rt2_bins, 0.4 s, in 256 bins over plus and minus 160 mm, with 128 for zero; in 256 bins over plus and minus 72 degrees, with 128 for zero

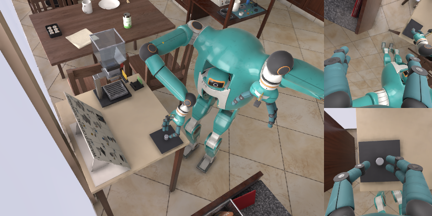R 453 -40 77, 41 -14 -90, -31 -95 0, 36, tips 0 -27 145, 12 26 146, -12 26 147. L 392 283 482, 0 0 -100, 6 -100 0, 126, tips 0 75 145, 12 -74 147, -12 -74 147. Base. Camera 1039 362 1167, -49 -39 -78, -66 75 4

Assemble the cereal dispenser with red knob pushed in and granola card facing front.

0 130 126 111 129 129 128 183 128 128 128 128 128 128 128 128 128 128 128 128 128 128 128 0 128 128 128 128 128 128 128 128 128 128 128 128
